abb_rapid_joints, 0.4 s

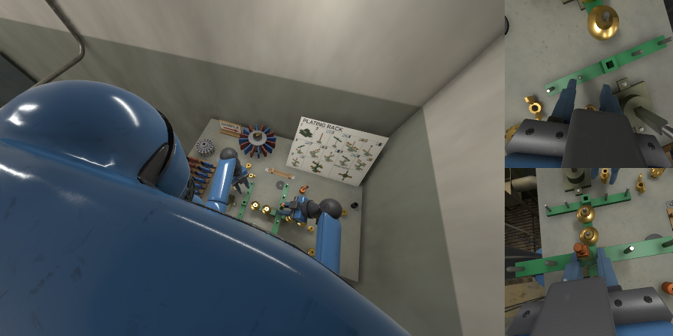R joints -23 -8 108 39 -93 -77, 327 39 992, -16 61 -78, 97 26 0, 26. L joints 26 -7 99 18 -108 -130, 331 263 915, -13 -39 -91, -95 30 0, 39. Torso joints 844. Base. Camera 84 36 1752, 39 27 -88, 56 -83 0
T_ROB_R: MoveAbsJ [-22.8,-7.6,108.2,38.6,-93.4,-77.5], vmax, fine, tool0;
T_ROB_R: g_MoveTo 25.6;
T_ROB_L: MoveAbsJ [25.7,-7.1,99.2,18.3,-108.4,-130.1], vmax, fine, tool0;
T_ROB_L: g_MoveTo 38.9;
Set_torso [844.2];
Set_base [0.0,0.0,0.0];

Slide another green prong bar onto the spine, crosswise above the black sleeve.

T_ROB_R: MoveAbsJ [-22.8,-7.8,106.1,38.5,-91.5,-78.9], vmax, fine, tool0;
T_ROB_R: g_MoveTo 15.4;
T_ROB_L: MoveAbsJ [25.7,-7.1,99.1,18.3,-108.4,-130.1], vmax, fine, tool0;
Set_base [0.0,0.1,0.0];
